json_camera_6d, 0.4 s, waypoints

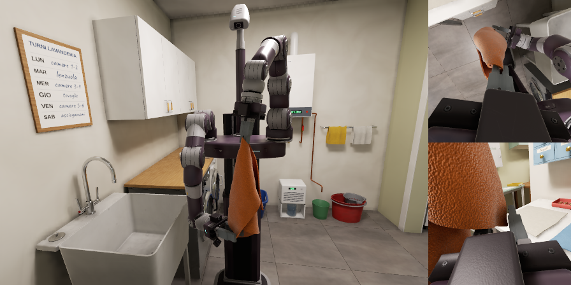R 77 318 663, 68 -5 -73, -72 15 -68, 30. L 102 -9 640, -14 98 14, -78 -19 60, 3. Base. Camera 1484, -3 -98 -19
{"right": {"position": [0.077, 0.318, 0.663], "rotation": [-0.147, -0.987, -0.068, -0.716, 0.154, -0.681], "gripper": 0.030}, "left": {"position": [0.102, -0.009, 0.640], "rotation": [-0.615, 0.027, -0.788, -0.777, -0.194, 0.599], "gripper": 0.003}, "base": [0.000, 0.000, 0.000]}

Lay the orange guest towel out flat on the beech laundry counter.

{"right": {"position": [0.078, 0.318, 0.662], "rotation": [-0.146, -0.987, -0.067, -0.716, 0.153, -0.681], "gripper": 0.020}, "left": {"position": [0.103, -0.009, 0.640], "rotation": [-0.616, 0.026, -0.787, -0.776, -0.192, 0.601], "gripper": 0.000}, "base": [0.000, 0.000, 0.000]}
